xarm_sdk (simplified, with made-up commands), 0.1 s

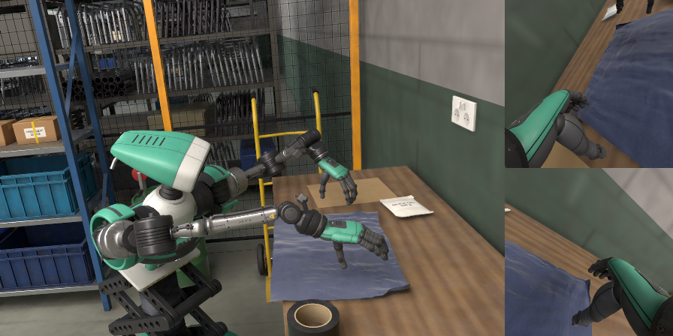R 782 59 79, 29 25 -92, 81 45 38, 88, tips 15 -5 125, 21 99 125, 4 98 125, -13 99 121, -28 99 105. L 534 376 73, 0 0 -100, -100 4 0, 89, tips 15 5 124, 21 -99 125, 4 -99 125, -13 -99 122, -28 -97 106. Camera 1200 -800 642, -62 72 -31, 77 63 -10
right.set_servo_cartesian([781.9, 59.4, 79.2, 157.8, -4.3, 120.6])
right.set_gripper_position(779)
right.move_thumb(14.7, -4.5, 124.6)
right.move_index(21.0, 98.5, 125.1)
right.move_middle(3.9, 98.3, 125.1)
right.move_ring(-12.7, 99.2, 121.4)
right.move_little(-27.7, 98.9, 105.1)
left.set_servo_cartesian([533.6, 376.5, 72.8, -179.9, 0.1, -92.5])
left.set_gripper_position(786)
left.move_thumb(15.1, 5.1, 124.1)
left.move_index(21.0, -98.6, 125.2)
left.move_middle(4.4, -98.8, 125.5)
left.move_ring(-12.8, -98.7, 122.0)
left.move_little(-27.6, -97.5, 105.9)

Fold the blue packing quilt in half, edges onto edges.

right.set_servo_cartesian([771.4, 49.8, 76.7, 162.3, -3.1, 121.8])
right.set_gripper_position(777)
right.move_thumb(15.0, -4.4, 124.2)
right.move_index(21.0, 98.1, 125.1)
right.move_middle(4.0, 98.7, 125.0)
right.move_ring(-12.6, 98.8, 121.1)
right.move_little(-27.3, 98.5, 106.1)
left.set_servo_cartesian([523.1, 369.6, 70.9, -179.9, 0.1, -83.4])
left.set_gripper_position(785)
left.move_thumb(14.8, 5.7, 123.8)
left.move_index(21.0, -98.8, 125.2)
left.move_middle(4.4, -98.7, 125.6)
left.move_ring(-12.8, -98.9, 121.9)
left.move_little(-27.9, -99.0, 105.0)
